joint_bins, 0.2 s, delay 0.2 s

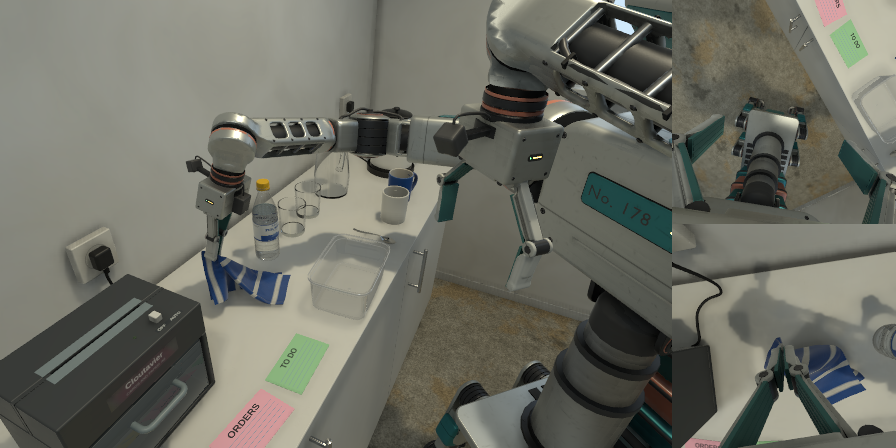R joints 89 41 -73 67 -145 109 27, 738 -425 131, 25 -10 -96, -62 -78 -8, 2. L joints 125 9 -83 91 -101 124 -136, 419 -13 349, 0 0 -100, 0 -100 0, 144. Torso joints 252. Camera 745 336 656, -30 -80 -53, -94 33 3

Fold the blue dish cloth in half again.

128 128 127 129 128 128 130 8 128 128 128 128 128 128 128 255 128
